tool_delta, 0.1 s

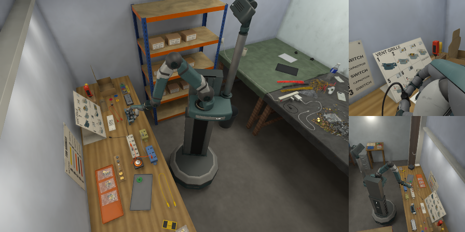R -338 1021 896, -53 66 -53, -75 -7 65, 2, tips 18 34 106, 19 57 107, 6 44 67. Base. Camera 1311, 0 75 67, 100 0 0

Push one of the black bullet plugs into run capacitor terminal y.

R445500497495502507498t500501499i501497498m500500499 B500500500
